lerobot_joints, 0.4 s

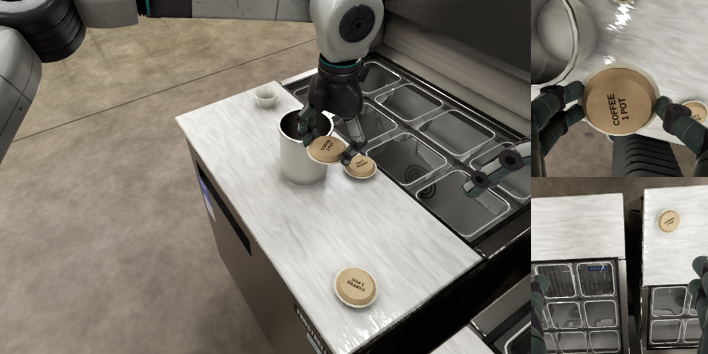R joints 141 10 -105 72 132 -98 -31, 580 -18 366, 0 0 -100, 0 100 0, 126, tips 0 -75 146, 12 74 147, -12 74 147. L joints -43 141 39 72 -55 80 -61, 631 320 177, -1 1 -100, 23 -97 -2, 61, tips 0 40 145, 12 -38 146, -12 -38 146. Torso joints 239. Camera 320 -30 599, 31 61 -73, 86 -51 -5
{"right_j1.pos": 140.5, "right_j2.pos": 10.1, "right_j3.pos": -105.2, "right_j4.pos": 71.8, "right_j5.pos": 131.6, "right_j6.pos": -97.8, "right_j7.pos": -31.1, "right_grip.pos": 100, "right_thumb_x.pos": 0.0, "right_thumb_y.pos": -74.9, "right_thumb_z.pos": 145.6, "right_index_x.pos": 11.5, "right_index_y.pos": 73.6, "right_index_z.pos": 146.7, "right_middle_x.pos": -11.5, "right_middle_y.pos": 73.6, "right_middle_z.pos": 146.7, "left_j1.pos": -42.7, "left_j2.pos": 141.1, "left_j3.pos": 38.9, "left_j4.pos": 72.1, "left_j5.pos": -54.6, "left_j6.pos": 80.2, "left_j7.pos": -60.5, "left_grip.pos": 48, "left_thumb_x.pos": 0.0, "left_thumb_y.pos": 39.6, "left_thumb_z.pos": 145.3, "left_index_x.pos": 11.5, "left_index_y.pos": -38.3, "left_index_z.pos": 146.5, "left_middle_x.pos": -11.5, "left_middle_y.pos": -38.4, "left_middle_z.pos": 146.5, "t1.pos": 239.3}

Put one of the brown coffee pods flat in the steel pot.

{"right_j1.pos": 140.6, "right_j2.pos": 10.2, "right_j3.pos": -105.2, "right_j4.pos": 72.0, "right_j5.pos": 131.7, "right_j6.pos": -97.7, "right_j7.pos": -31.0, "right_grip.pos": 100, "right_thumb_x.pos": 0.0, "right_thumb_y.pos": -74.9, "right_thumb_z.pos": 145.6, "right_index_x.pos": 11.5, "right_index_y.pos": 73.6, "right_index_z.pos": 146.8, "right_middle_x.pos": -11.5, "right_middle_y.pos": 73.6, "right_middle_z.pos": 146.8, "left_j1.pos": -50.9, "left_j2.pos": 145.3, "left_j3.pos": 38.4, "left_j4.pos": 53.1, "left_j5.pos": -51.3, "left_j6.pos": 82.9, "left_j7.pos": -72.8, "left_grip.pos": 36, "left_thumb_x.pos": 0.0, "left_thumb_y.pos": 27.6, "left_thumb_z.pos": 143.6, "left_index_x.pos": 11.5, "left_index_y.pos": -29.7, "left_index_z.pos": 145.7, "left_middle_x.pos": -11.5, "left_middle_y.pos": -29.0, "left_middle_z.pos": 145.5, "t1.pos": 239.2}
